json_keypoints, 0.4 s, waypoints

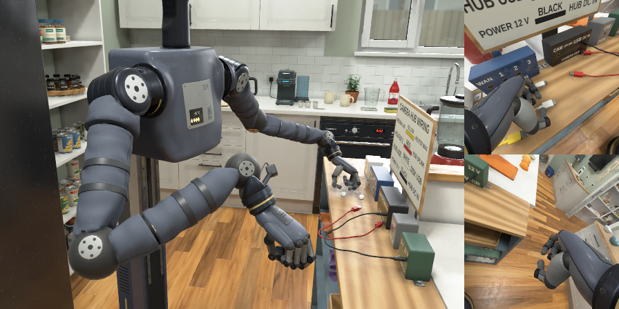R 451 -164 138, 0 0 -100, 100 0 0, 4, tips 18 33 106, 18 61 108, 6 43 74, -10 40 66, -22 39 59. L 367 609 14, 6 -45 -89, -99 -15 1, 11, tips 18 -28 106, 18 -65 107, 6 -44 74, -10 -40 66, -22 -39 60. Base. Camera 705 -844 607, -48 83 -30, 86 50 1
{"right": {"points": [450.7, -163.4, 257.8, 438.8, -163.6, 137.7, 462.7, -163.7, 137.8], "thumb": [17.6, 33.2, 106.1], "index": [18.3, 60.9, 107.5], "middle": [6.2, 43.3, 74.1], "ring": [-9.7, 40.5, 65.6], "little": [-21.6, 39.4, 59.5]}, "left": {"points": [359.5, 663.2, 121.5, 351.4, 607.1, 14.6, 382.3, 611.7, 14.4], "thumb": [17.5, -28.3, 106.5], "index": [17.7, -65.3, 107.3], "middle": [6.5, -43.9, 74.1], "ring": [-10.1, -40.4, 65.9], "little": [-21.7, -39.0, 60.0]}, "base": [0.0, 0.0, 0.000]}

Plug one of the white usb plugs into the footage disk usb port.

{"right": {"points": [450.6, -163.8, 257.8, 438.7, -163.8, 137.8, 462.6, -163.9, 137.8], "thumb": [18.1, 32.9, 106.1], "index": [17.8, 61.3, 108.1], "middle": [6.2, 43.3, 74.0], "ring": [-9.7, 40.5, 65.7], "little": [-21.4, 39.2, 59.0]}, "left": {"points": [359.6, 653.8, 101.3, 352.8, 597.9, -5.8, 383.4, 602.7, -5.8], "thumb": [17.5, -28.4, 105.9], "index": [17.7, -65.4, 107.4], "middle": [6.5, -43.9, 74.2], "ring": [-9.5, -40.0, 66.0], "little": [-21.5, -39.0, 60.1]}}
